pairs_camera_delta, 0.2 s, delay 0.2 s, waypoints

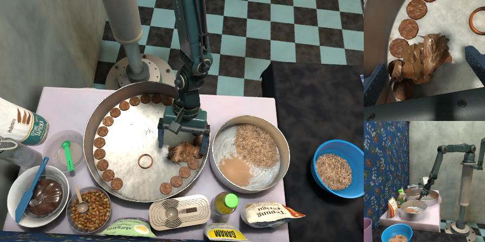R 0 73 742, -9 78 61, -99 -14 4, 110. Camera 1262, 2 -38 -93

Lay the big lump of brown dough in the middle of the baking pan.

position x=+0 y=+8 z=+19 rotation rx=+0.2 ry=+0.2 rz=+0.0 grip=-1
